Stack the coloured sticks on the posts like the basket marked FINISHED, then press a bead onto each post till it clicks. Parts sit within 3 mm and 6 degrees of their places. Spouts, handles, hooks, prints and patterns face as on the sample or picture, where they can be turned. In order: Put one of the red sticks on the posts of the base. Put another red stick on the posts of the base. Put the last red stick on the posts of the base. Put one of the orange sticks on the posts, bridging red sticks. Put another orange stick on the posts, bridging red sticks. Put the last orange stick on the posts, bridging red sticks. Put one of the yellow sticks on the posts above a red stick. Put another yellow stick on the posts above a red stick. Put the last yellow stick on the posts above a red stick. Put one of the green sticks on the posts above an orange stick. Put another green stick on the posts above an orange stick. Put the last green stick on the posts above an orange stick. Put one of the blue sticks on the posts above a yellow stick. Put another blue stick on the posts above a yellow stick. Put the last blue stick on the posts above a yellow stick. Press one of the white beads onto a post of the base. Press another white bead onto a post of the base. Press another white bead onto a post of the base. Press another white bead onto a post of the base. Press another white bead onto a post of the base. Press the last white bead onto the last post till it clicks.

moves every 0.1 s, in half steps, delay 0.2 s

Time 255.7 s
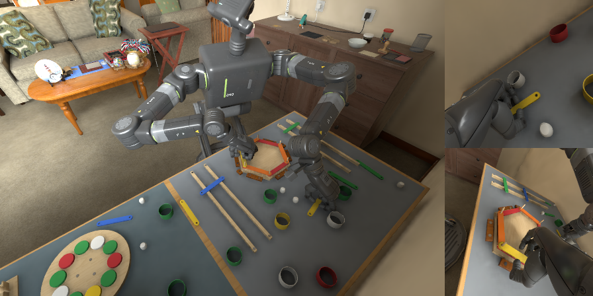C545 R515654391499600501600500507013t518527606i518567608m506544574r490540566l479539559e416618393 L573660341500600500427500568004t518467606i519440608m507456565r490458558l478459552e599590421

hold
R496486498500498500500 L499494503
R491474489500496500500 L499486503
R473462470499490498500 L499478503
R455462450500486500500 L498472508
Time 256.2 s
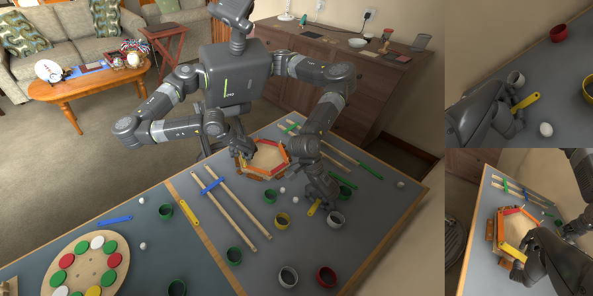C545 R514651390500600501600500509013t518527606i518567608m506544574r490540566l479539559e415618393 L573659341500600500427500568004t518467606i519440608m507456565r490458558l478459552e599589421

R438466431500480500500 L488466522500504500500
R430472419500476500500 L474458541500506500500
R425480415500474500500 L459450561500510500500
R424486414498474501500e495490503 L448446577500512500500e514452522
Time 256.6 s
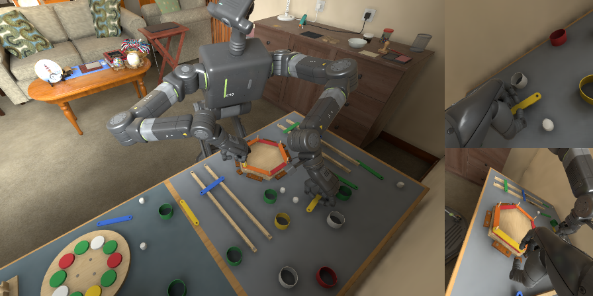C545 R504645378500600501598500520013t518527606i518567608m506544574r490540566l479539559e411615396 L570653344500600500429500570004t518467606i519440608m507456565r490458558l478459552e601586423

R424492414498474501500 L443446588500514500500e510450522
R424494414498474501500 L439448593500514500500e508450523
R424500414498474501500 L439454593502514499500e503460519
R424504414498474501500 L440460590503516501500e498464516
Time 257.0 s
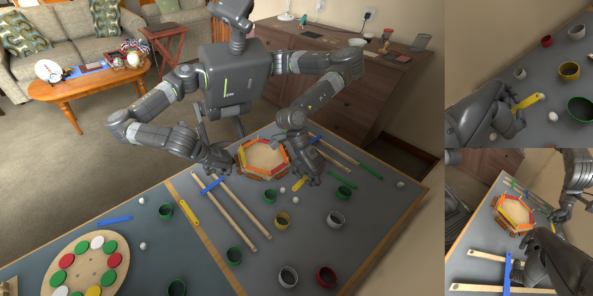C545 R489644361500600501593500536013t518527606i518567608m506544574r490540566l479539559e410614396 L560643360500600499435501576004t518467606i519440608m507456565r490458558l478459552e604576428

R424508414498474501500 L446466579503514501500
R427516419498474501500 L458480566501510502500
R439520430498478501500 L474496541500506500500
R455522446498484501500 L489508519
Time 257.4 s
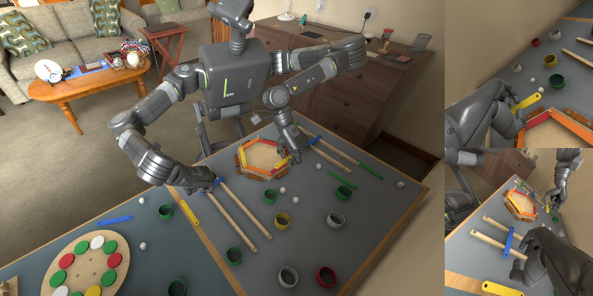C545 R472646342501600501585499553013t518527606i518567608m506544574r490540566l479539559e417613392 L549637376500600499442501581004t518467606i519440608m507456565r490458558l478459552e604570430

R473524470 L497510507
R486518486498496504500
R495510496 L501498502501500502500
R500502500498498501500 L501498502
